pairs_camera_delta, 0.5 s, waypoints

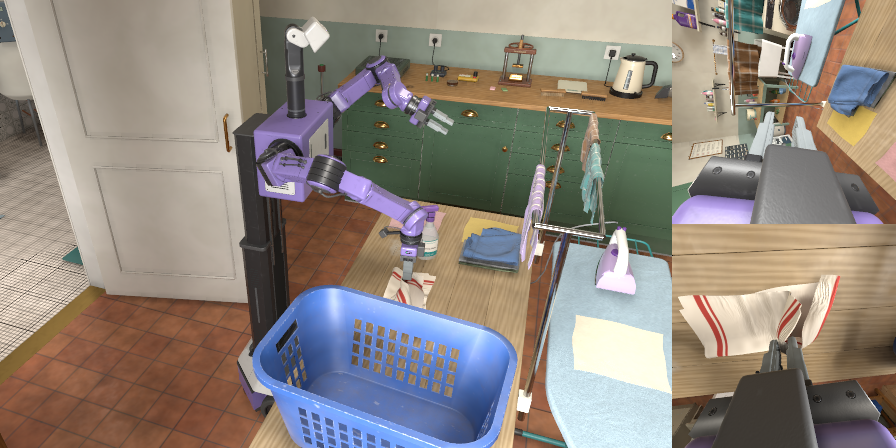R 230 161 1800, -1 89 46, -21 45 -87, 13. L 382 -336 1930, 85 52 -4, -40 69 60, 28. Base. Camera 2032, -1 -85 -53

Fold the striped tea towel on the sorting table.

R: position x=+27 y=-36 z=+88 rotation rx=-2.7 ry=+0.2 rz=+0.6 grip=-4 | L: position x=+0 y=+0 z=+0 | base forward=+0 left=+0 turn_left=+0.0
